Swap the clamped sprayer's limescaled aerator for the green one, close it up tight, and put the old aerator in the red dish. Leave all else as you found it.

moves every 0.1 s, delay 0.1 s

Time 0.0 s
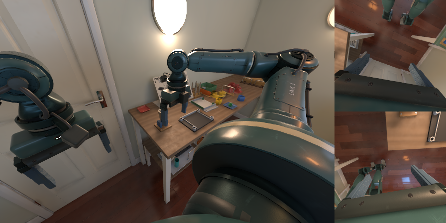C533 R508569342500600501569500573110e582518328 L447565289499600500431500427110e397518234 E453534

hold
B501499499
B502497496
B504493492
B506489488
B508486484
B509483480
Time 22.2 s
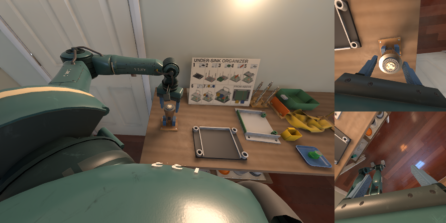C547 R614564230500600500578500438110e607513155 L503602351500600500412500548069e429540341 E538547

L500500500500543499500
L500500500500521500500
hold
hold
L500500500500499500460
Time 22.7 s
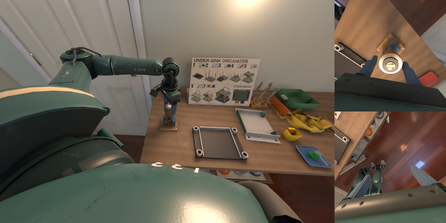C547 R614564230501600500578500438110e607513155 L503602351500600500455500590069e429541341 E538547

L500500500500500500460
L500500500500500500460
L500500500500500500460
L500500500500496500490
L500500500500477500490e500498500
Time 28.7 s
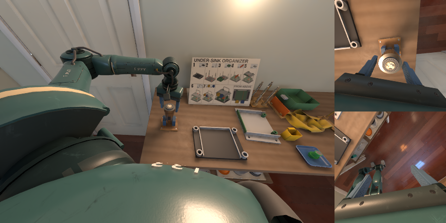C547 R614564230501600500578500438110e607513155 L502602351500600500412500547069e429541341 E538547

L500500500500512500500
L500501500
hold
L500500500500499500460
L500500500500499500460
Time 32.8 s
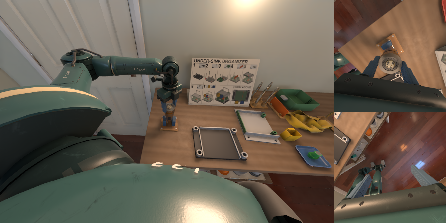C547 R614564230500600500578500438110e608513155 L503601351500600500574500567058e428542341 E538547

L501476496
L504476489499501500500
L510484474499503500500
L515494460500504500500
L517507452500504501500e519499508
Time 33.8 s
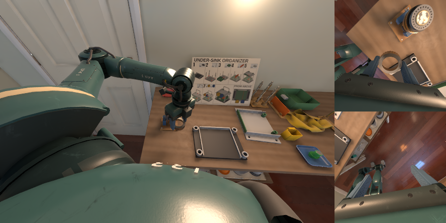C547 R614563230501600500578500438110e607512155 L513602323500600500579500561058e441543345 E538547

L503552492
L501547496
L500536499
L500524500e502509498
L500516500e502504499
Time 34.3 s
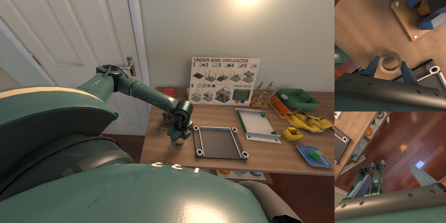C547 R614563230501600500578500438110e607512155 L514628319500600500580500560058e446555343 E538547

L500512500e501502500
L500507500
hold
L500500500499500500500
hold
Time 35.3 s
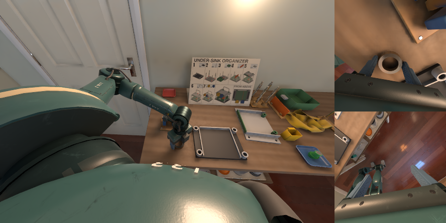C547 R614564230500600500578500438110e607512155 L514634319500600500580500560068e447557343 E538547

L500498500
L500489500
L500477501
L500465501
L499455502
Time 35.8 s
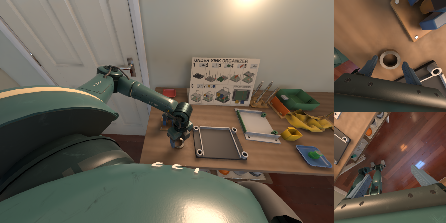C547 R614564230501600500578500438110e607512155 L514627319500600500580500560068e446555343 E538547

L498448506
L496446510
L494448517e487473500
L491452525
L488462536
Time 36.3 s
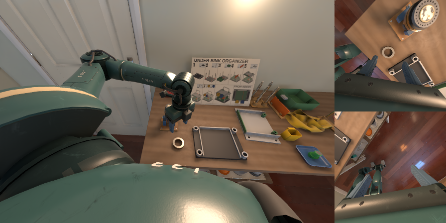C547 R614564230501600500578500438110e607513155 L512600325500600500580500560068e440543344 E538547

L484474545
L483487549
L484498546501500500500
L488512533
L493521519
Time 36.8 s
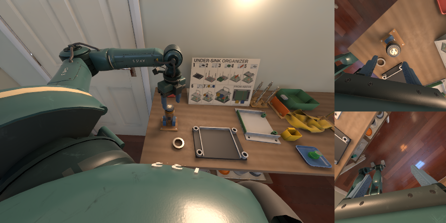C547 R614564230500600500578500438110e608513155 L504591348500600500580500560068e430538341 E538547

L497522508
L499518502
L500511500
hold
hold
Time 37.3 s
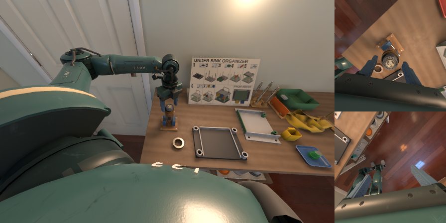C547 R614564230500600500578500438110e608513155 L502599351500600500580500560068e428541341 E538547

hold
L500500499500500500460
L500500499500500500460
L500500500500500500460
L500500500500500500460
L500500500500500500460
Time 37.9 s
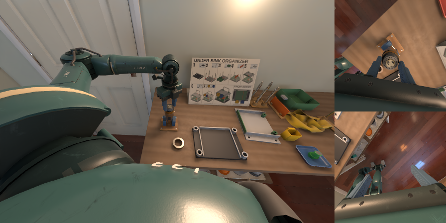C547 R614564230500600500578500438110e607513155 L502599351500600500580500560042e428541341 E538547

L500500500500500500460
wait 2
L500495500
L500488500
L501480500
L501474500
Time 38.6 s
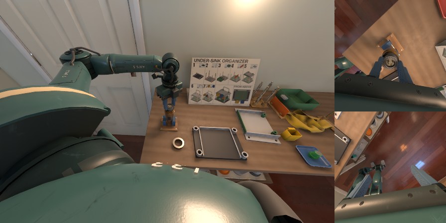C547 R614564230501600500578500438110e607513155 L502597351500600500580500560039e428541341 E538547

L509475503
Re500501500 L524481509e524491509
L539492514
L549505518
L548522517
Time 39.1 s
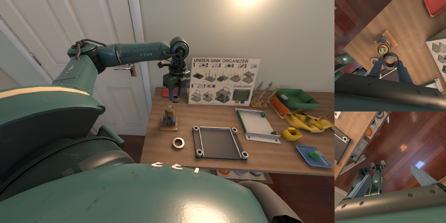C547 R614563230501600500578500438110e608513155 L512586355500600500580500560039e438537344 E538547

L539539514
L528551510
L519557507
L511559504
L505558502
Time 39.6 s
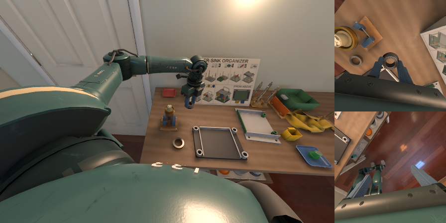C547 R614563230501600500578500438110e607513155 L531607361499600499580501560039e458545346 E538547

L501549501
L500535500
L500523500e504507498
L500516500
L500510500
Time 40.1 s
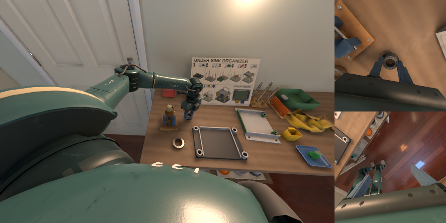C547 R614564230501600500578500438110e608513155 L533630362500600500580500560039e463555344 E538547

L499505500
L500501500
hold
hold
L500501500500500500513
hold
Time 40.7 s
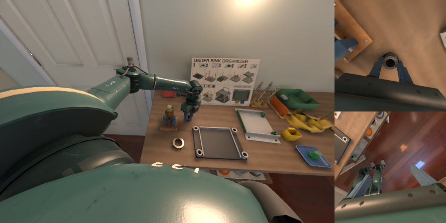C547 R614564230500600500578500438110e608513155 L533632362500600500580500560039e463556344 E538547

hold
L500500500
L500493500
L500482500
L499467500
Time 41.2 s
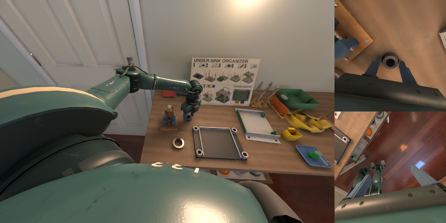C547 R614564230500600500578500438110e608513155 L533630362500600500580500560052e463556344 E538547

L497453500501500501500
L495444499503499502500
L490442497504498503500
L482446494507498506500
L472452491511496510500
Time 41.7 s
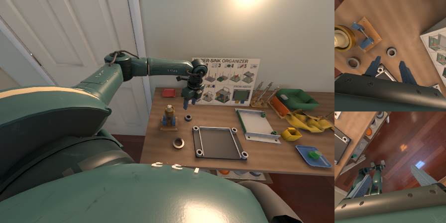C547 R614564230500600500578500438110e607513155 L529603361497600505579499561052e458545346 E538547

L465464489513495512500
L461477488514494513500e486483499
L460489487515494514500e489488499
L460498487515494515500e494488499
L467507489512495513500e499490499
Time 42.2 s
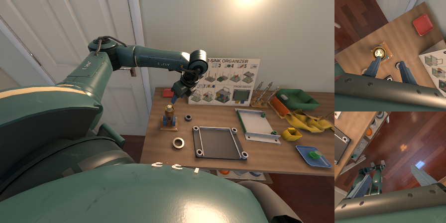C547 R614564230500600500578500438110e608513155 L510589354473592529573499568052e450535346 E538547

L479518493507496508500
L490523497503498504500
L496523499
L499517499
hold
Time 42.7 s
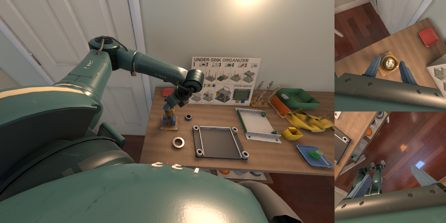C547 R614562230501600500578500438110e607512155 L502597352463585537570500572052e450534346 E538547

hold
L500500500
hold
L500500500500500500460
L500500500500500500460
L500500500500500500460
L500500500500500500462
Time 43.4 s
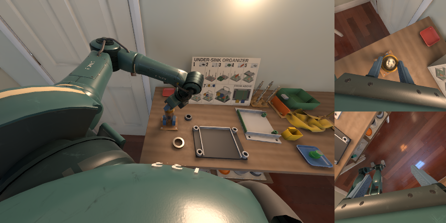C547 R614563230500600500578500438110e607512155 L502598352463585537570500572038e451535346 E538547

hold
hold
L500496500
L500489500
L500481501e499487499
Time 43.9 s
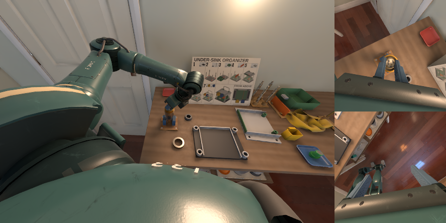C547 R614563230500600500578500438110e607512155 L502597352463585537570500572023e450535346 E538547

L500476501e498481499
L500476510500504500500e495480498
L500480526500510500500
L501487542500515500500
L502494554500519500500
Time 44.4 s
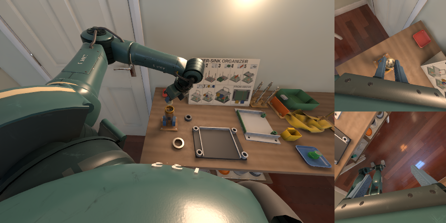C547 R614564230500600500578500438110e608513156 L502588357465585539575500567023e447528345 E538547

L501499560500522500500
L501502561501523500500
L502505561501523499500
L502507561501523499500
L502510560501522500500
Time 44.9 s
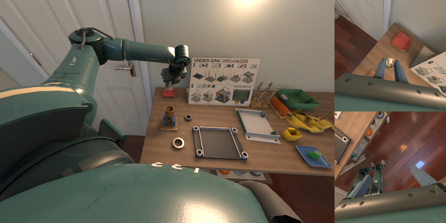C547 R614564230500600500578500438110e608513155 L503587388482586548594500534023e440529344 E538547

L502515558501522500500
L502523554501521499500
L502531549501519499500
L502540539501515499500
L501548528501511499500
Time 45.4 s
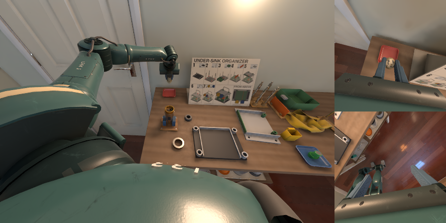C547 R614564230501600500578500438110e608513155 L503597418502586551600500496023e444536345 E538547

L501546517501507500500
L501537507
L501524501
L501511500
hold
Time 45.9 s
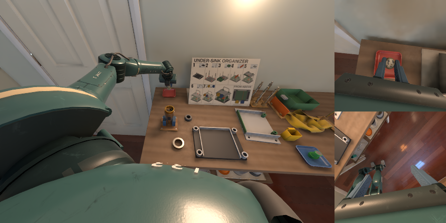C547 R614564230501600500578500438110e608513155 L503617426508585552599500484023e451546346 E538547

hold
hold
L499511499
L499520499500501499500
L500522499
L500517500500500500500
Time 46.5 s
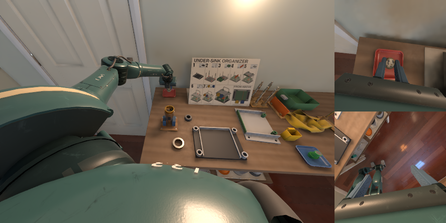C547 R614564230500600500578500438110e608513155 L503622426509585552599500484023e452549345 E538547

L500510500
hold
hold
hold
L500501500500500500527
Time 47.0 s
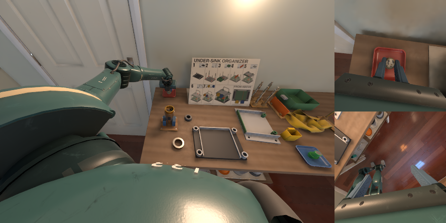C547 R614564230501600500578500438110e608513155 L504627426509585552599500484023e454551345 E538547

hold
hold
hold
hold
hold
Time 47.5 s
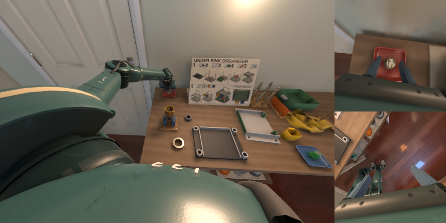C547 R614564230500600500578500438110e608513155 L503627426509585552599500484050e454551345 E538547

L500495500
L500485500e496488502
L502473495
L506463487
L513461475
L519465463499500500500
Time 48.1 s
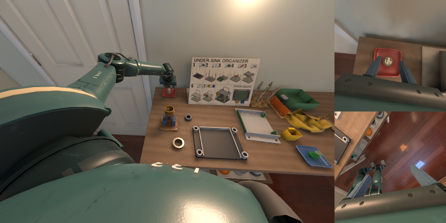C547 R614564230500600500578500438110e607513155 L505616424509585552599500484050e450544346 E538547

L523472454
L525478449
L527483447
L528485447e508489501
L528488446
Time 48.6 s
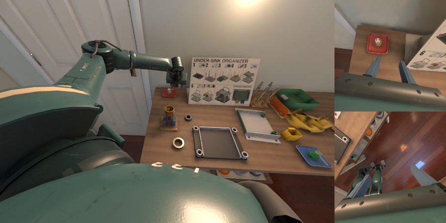C547 R614564230500600500578500438110e608513155 L517601400509585552599500484050e444536345 E538547

L527490446
L528494446499500501500
L527500446
L527510447e531503502
L525521449e537507500
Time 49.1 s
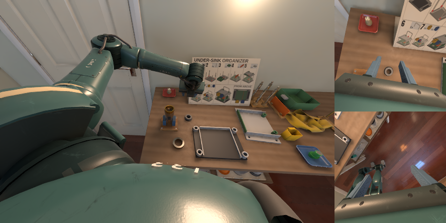C547 R614563230501600500578500438110e607512155 L531596370508585552599500484050e454533346 E538547

L522526455e534511499
L519525462e531513497
L513517475
L506508489
L501502498
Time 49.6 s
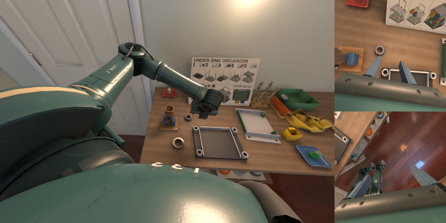C547 R614563230500600500578500438110e607513155 L542608348508585552599500484050e471538345 E538547

hold
hold
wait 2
B500499501
B501496503
B502493505
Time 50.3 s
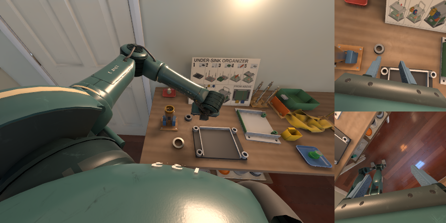C547 R614563230501600500578500438110e608513155 L543608348508585552599500484050e472539345 E538547

B503491507
B504488508
B504485510
B505483512
L500500499 B506481515
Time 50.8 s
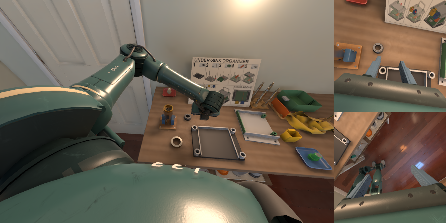C547 R614563230501600500578500438110e608513155 L543608348509585552599500484050e472539345 E538547

B507478516
B507476517
B508474519
B509472521
B509470522
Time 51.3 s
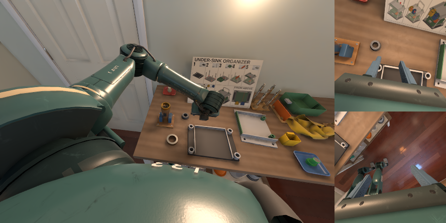C547 R614563230501600500578500438110e608513156 L543608348508585552599500484050e472539345 E538547

B510468523
B511467524
B511465525
B511464526
B511463527
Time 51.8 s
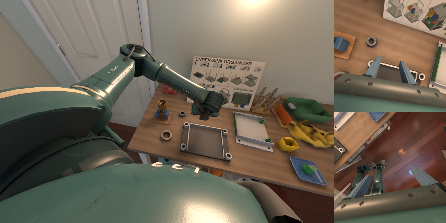C547 R614563230501600500578500438110e607513155 L543608348509585552599500484050e472539345 E538547

B512462528
B513461528
B513461528
B512461529
B512461529
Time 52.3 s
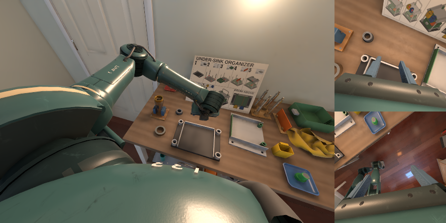C547 R614563230500600500578500438110e607513155 L543608348508585552599500484050e471539345 E538547

B513460529
B513460528
B512461528
B512462528
B512463528
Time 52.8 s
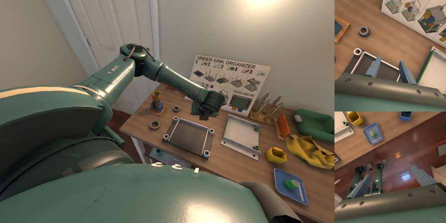C547 R614564230500600500578500438110e607512155 L543608348508585552599500484050e471539345 E538547

B512463527
B511464526
B511466525
B510468524
B510469522
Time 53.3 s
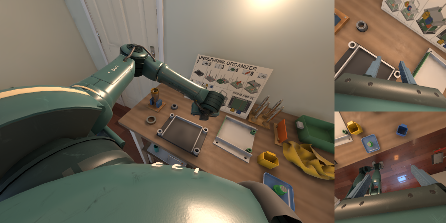C547 R614563230500600500578500438110e607513156 L543608348508585552599500484050e471539345 E538547

B509470521
B508472520
B508475519
B507477517
B506479515
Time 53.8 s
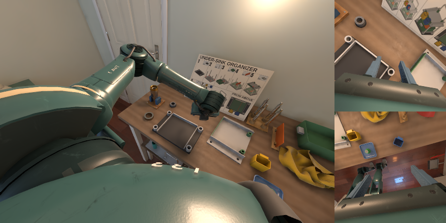C547 R614563230500600500578500438110e607513156 L543608348508585552599500484050e471539345 E538547

B506481513
B505484512
B504486510
B503489508
B503492506
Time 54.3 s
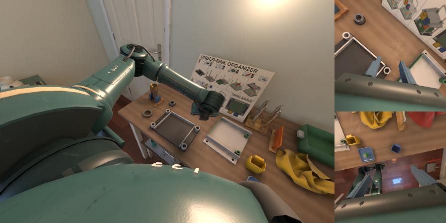C547 R614563230500600500578500438110e607513155 L543608348508585552599500484050e471539345 E538547

B502494504
B501497502
hold
hold
hold
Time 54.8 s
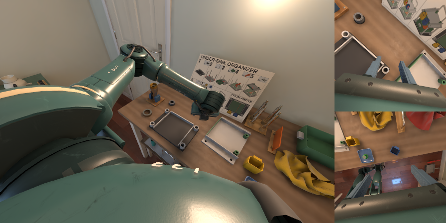C547 R614563230500600500578500438110e607513156 L543608348508585552599500484050e471539345 E538547

hold
hold
L507500486497503500500
L514500471495505501500
L521501458493508502500
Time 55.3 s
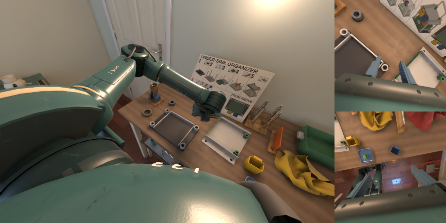C547 R614563230501600500578500438110e608513155 L545608344510587549598500481050e473539345 E538547

L525501449491509503500
L526501445490510503500e534503489
L526501444489510503500e534503487
L527500445489510503500e534503485
L527500445490511504500
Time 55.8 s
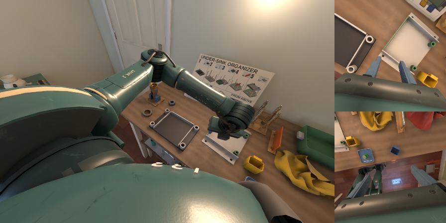C547 R614564230501600500578500438110e607513155 L558609316511594531593500464050e489541340 E538547

L526501445491511504500
L526500445490510504500
L525501445490510505500
L525503445491510505500
L525506446491510505500
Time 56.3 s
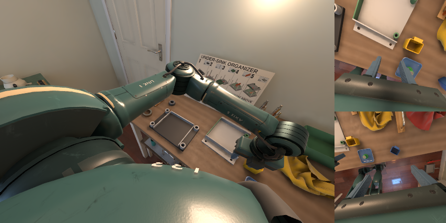C547 R614563230501600500578500438110e607512155 L572609286507599512585501447050e508545327 E538547

L524509449492510505500
L518515461494507504500
L511517476496504502500
L505512489498502500500
hold
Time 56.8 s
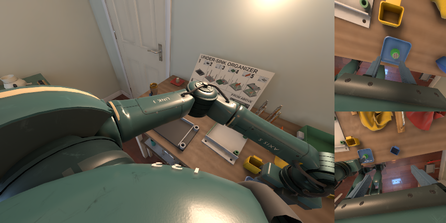C547 R614563230501600500578500438110e607512156 L581616265500600500577500436050e522551310 E538547

hold
L500500501500500500500
hold
L501501500
L506505500
L510511500
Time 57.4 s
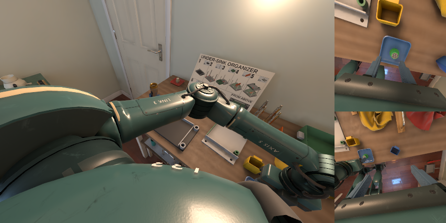C547 R614563230500600500578500438110e607513155 L582617265500600500577500436050e522552309 E538547

L510517499
L506520499
L503518500
L501514500
L500507500
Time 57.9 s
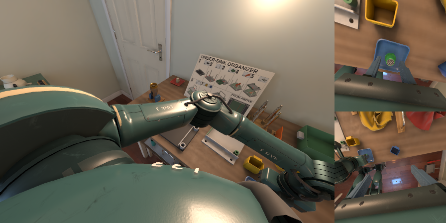C547 R614563230501600500578500438110e607513155 L585625264500600500577500436050e524556304 E538547

hold
L500500500
hold
L500500500500500500460
L500500500500500500460
L500500500500500500460
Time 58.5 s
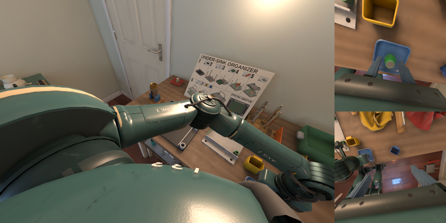C547 R614563230501600500578500438110e607513155 L585627264500600500577500436044e524557304 E538547

L500500500500500500465
hold
hold
L500498500
L500490500
